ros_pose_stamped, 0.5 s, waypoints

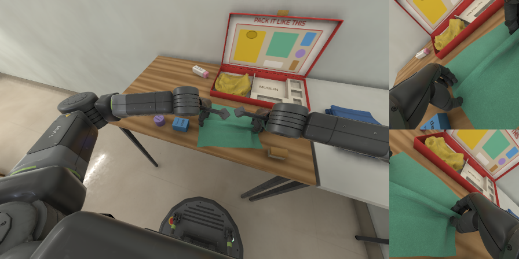R 479 -127 14, 0 1 -100, 99 -11 0, 0, tips 15 46 121, 23 56 125, 4 56 125, -13 52 121, -28 53 109. L 488 77 16, 2 0 -100, -99 15 -2, 36, tips 15 -20 125, 21 -71 125, 4 -71 125, -13 -72 122, -28 -73 109. Base. Camera 147 19 455, 53 16 -83, 24 -97 -4
right_pose: {position: {x: 0.4790, y: -0.1272, z: 0.0144}, orientation: {x: -0.744, y: -0.669, z: -0.005, w: 0.002}}
right_gripper: {position: 0.0000}
right_thumb: {thumb_x: 0.0148, thumb_y: 0.0462, thumb_z: 0.1214}
right_index: {index_x: 0.0229, index_y: 0.0558, index_z: 0.1250}
right_middle: {middle_x: 0.0036, middle_y: 0.0562, middle_z: 0.1245}
right_ring: {ring_x: -0.0127, ring_y: 0.0521, ring_z: 0.1214}
right_little: {little_x: -0.0275, little_y: 0.0531, little_z: 0.1093}
left_pose: {position: {x: 0.4877, y: 0.0773, z: 0.0163}, orientation: {x: -0.650, y: 0.759, z: -0.006, w: 0.006}}
left_gripper: {position: 0.0364}
left_thumb: {thumb_x: 0.0146, thumb_y: -0.0196, thumb_z: 0.1246}
left_index: {index_x: 0.0208, index_y: -0.0711, index_z: 0.1253}
left_middle: {middle_x: 0.0042, middle_y: -0.0707, middle_z: 0.1254}
left_ring: {ring_x: -0.0128, ring_y: -0.0715, ring_z: 0.1215}
left_little: {little_x: -0.0277, little_y: -0.0730, little_z: 0.1094}
base: {forward: 0.0000, left: 0.0000, turn_left: 0.000}

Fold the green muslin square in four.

right_pose: {position: {x: 0.4790, y: -0.1273, z: 0.0134}, orientation: {x: -0.744, y: -0.669, z: -0.004, w: 0.003}}
right_thumb: {thumb_x: 0.0184, thumb_y: 0.0670, thumb_z: 0.1103}
right_index: {index_x: 0.0202, index_y: 0.0401, index_z: 0.1181}
right_middle: {middle_x: 0.0044, middle_y: 0.0500, middle_z: 0.1219}
right_ring: {ring_x: -0.0127, ring_y: 0.0524, ring_z: 0.1214}
right_little: {little_x: -0.0274, little_y: 0.0536, little_z: 0.1093}
left_pose: {position: {x: 0.4883, y: 0.0746, z: 0.0118}, orientation: {x: -0.634, y: 0.773, z: -0.002, w: 0.004}}
left_gripper: {position: 0.0326}
left_thumb: {thumb_x: 0.0148, thumb_y: -0.0234, thumb_z: 0.1246}
left_index: {index_x: 0.0207, index_y: -0.0712, index_z: 0.1253}
left_middle: {middle_x: 0.0042, middle_y: -0.0708, middle_z: 0.1254}
left_ring: {ring_x: -0.0128, ring_y: -0.0716, ring_z: 0.1215}
left_little: {little_x: -0.0277, little_y: -0.0732, little_z: 0.1094}
